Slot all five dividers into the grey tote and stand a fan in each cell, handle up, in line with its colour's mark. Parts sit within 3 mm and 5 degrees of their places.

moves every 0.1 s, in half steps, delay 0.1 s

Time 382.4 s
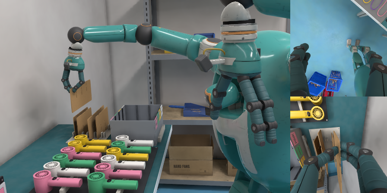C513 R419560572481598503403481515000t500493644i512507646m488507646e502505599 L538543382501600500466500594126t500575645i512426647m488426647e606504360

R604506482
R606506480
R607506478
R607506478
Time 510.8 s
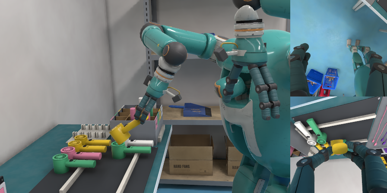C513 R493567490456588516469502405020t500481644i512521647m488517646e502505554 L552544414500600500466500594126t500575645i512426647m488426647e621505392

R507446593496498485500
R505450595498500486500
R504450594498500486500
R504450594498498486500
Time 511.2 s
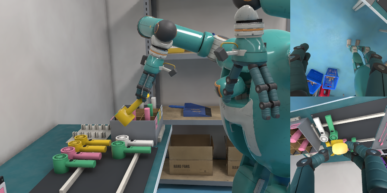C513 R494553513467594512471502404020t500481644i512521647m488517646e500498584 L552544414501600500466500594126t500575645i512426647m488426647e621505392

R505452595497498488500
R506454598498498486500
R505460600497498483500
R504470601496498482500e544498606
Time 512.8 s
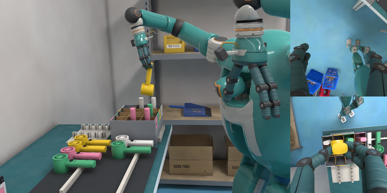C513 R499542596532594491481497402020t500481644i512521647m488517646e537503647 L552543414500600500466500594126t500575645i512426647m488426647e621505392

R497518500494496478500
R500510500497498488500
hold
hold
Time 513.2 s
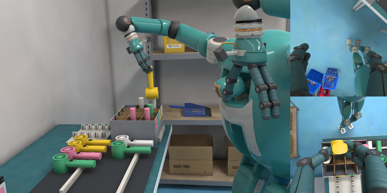C513 R498545596545588488483495402020t500481644i512521647m488517646e534504645 L552543414501600500466500594126t500575645i512426647m488426647e621505392

R498500499500500500500
hold
R500502500t500526487i500474489m500481492
R501512498t500522491i500478491m500484494
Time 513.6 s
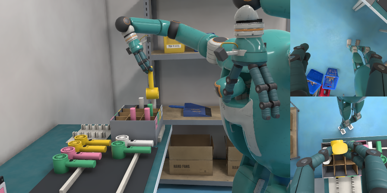C513 R498545596546588488483495402020t500481644i512521647m488517646e533504645 L552544414501600500466500594126t500575645i512426647m488426647e621505392

R501526498t500519493i500480493m500487495
R501538498502502501500t500516494i500482493m500489496
R500546497502502504500t500515494i500483494m500491496
R500544497t500514495m500492497
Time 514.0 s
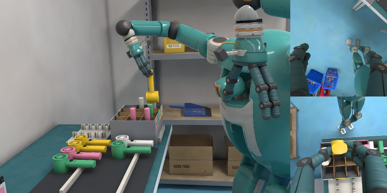C513 R499552595545589488482496402021t500480645i512521647m488517646e534505646 L552544414501600500466500594126t500575645i512426647m488426647e621505392

R500536497t500513495
R501528498i500484495m500493498
R500522500t500513496
R500512500t500512496i500485495m500494498
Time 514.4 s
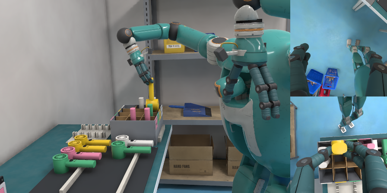C513 R499560595544589488482496402022t500480645i512521647m488517646e534506646 L552544414501600500466500594126t500575645i512426647m488426647e621505392

R500504500500502500500
hold
hold
R500508500498500499500
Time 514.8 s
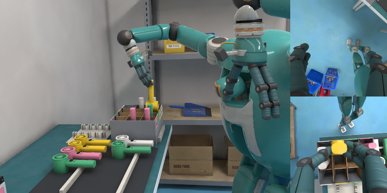C513 R498561595544589488481496402022t500480645i512521647m488517646e534506646 L552543414501600500466500594126t500575645i512426647m488426647e621505392

R499518502497502498500m500495499
R499522502
R499524502
R500538500
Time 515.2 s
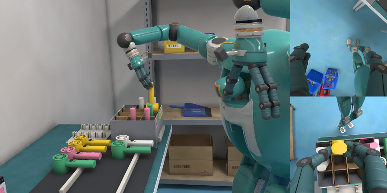C513 R498564595545588486480495402022t500480645i512521647m488517646e534507646 L552544414501600500466500594126t500575645i512426647m488426647e621505392

R500552500
R497558500500500497500
R497556500e487508493
R497550500e489504492
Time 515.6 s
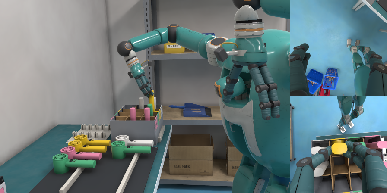C513 R498575595546588486480495402022t500480645i512521647m488517646e532509646 L552544414501600500466500594126t500575645i512426647m488426647e621505392

R497540500
R500530500
R500514500
hold
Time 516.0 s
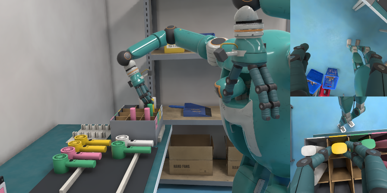C513 R498584595546588486480495402022t500480645i512521647m488517646e530511645 L552544414501600500466500594126t500575645i512426647m488426647e621505392

hold
hold
R500502500t500506498i500492498m500498499
R500504500t500501500i500499500m500499500
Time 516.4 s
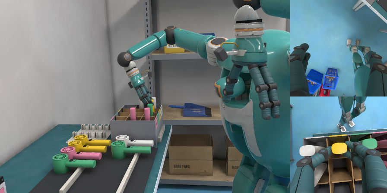C513 R498585595546588486480495402022t500480645i512521647m488517646e530511645 L552544414501600500466500594126t500575645i512426647m488426647e621505392

Rt500498500i500502500m500502500
Rt500497500i500503500m500503500
Rt500496500i500504500m500505500
R500498500t500494500i500506500m500508500
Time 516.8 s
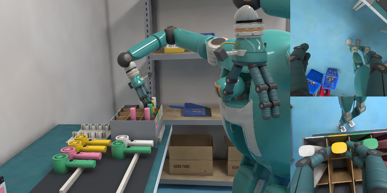C513 R498586595546588486480495402028t500476646i512524647m488520646e530511645 L552544414501600500466500594126t500575645i512426647m488426647e621505392

R500492500i500504499m500507500
R500484500i500502499
R500468500m500503500
R501452496
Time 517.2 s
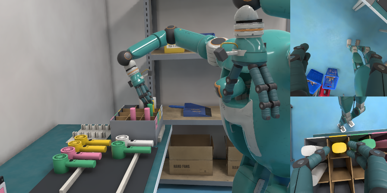C513 R498582595546588486480495402038t500472646i512528646m488526646e531510645 L552544414501600500466500594126t500575645i512426647m488426647e621505392

R500440476503500510500
R499438450504498518500
R500452428506498526500
R499472416508500533500
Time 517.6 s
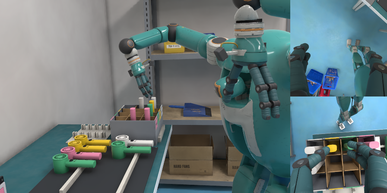C513 R498570585534593489482495402038t500472646i512528646m488527646e531507645 L552543414501600500466500594126t500575645i512426647m488426647e621505392

R500480411509500536500
R501480410507500535500
R501478410507500535500
R501478410507500535500e448486445
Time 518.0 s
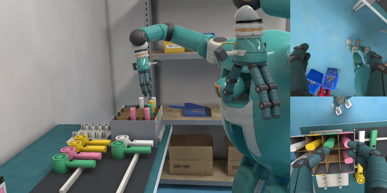C513 R498566568511599495483497402038t500472646i512528646m488527646e526506640 L552544414501600500466500594126t500575645i512426647m488426647e621505392

R501480410507500535500
R501482410507500535500
R502484412507500535500
R501492417507500535500
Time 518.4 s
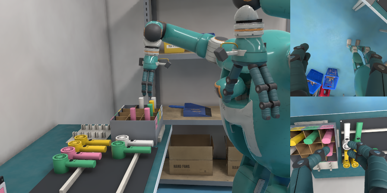C513 R498561546481598501484498401038t500472646i512528646m488527646e510503621 L552543414501600500466500594126t500575645i512426647m488426647e621505392

R501506424507500535500
R500522431509500536500e460494395
R500540441509500536500
R503556451507498535500
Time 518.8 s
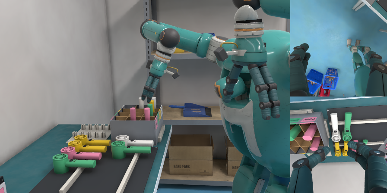C513 R497565530455589507484500401038t500472646i512528646m488527646e501502597 L552543414500600500466500594126t500575645i512426647m488426647e621505392

R504578461508498533500
R504592471508500533500e482542396
R502600480507500532500e492538391
R503600482507498532500e503532386
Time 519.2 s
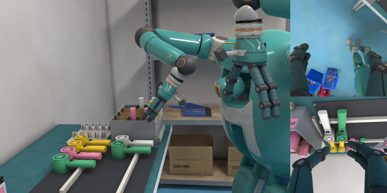C513 R497584524434574512484502401038t500472646i512528646m488527646e497511574 L552543414500600500466500594126t500575645i512426647m488426647e621505392

R502596484506498529500e514534385
R499580487504498525500e520542401
R501562491503500517500e516536430
R501538496503500510500e516518450
